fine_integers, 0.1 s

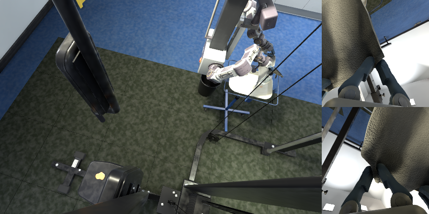R 420 -79 444, 83 6 -55, -43 71 -56, 4. L 421 60 444, 83 -6 -55, 43 71 56, 4. Base. Camera -171 -1065 1526, -8 39 -92, 96 27 3
41976,-7932,44383,-8630,20023,-3830,423,42084,6019,44440,8702,20003,3828,403,0,0,0

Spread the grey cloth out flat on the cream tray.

41996,-7958,44399,-8620,20023,-3853,562,42086,6055,44441,8700,20005,3850,628,-13,-7,0
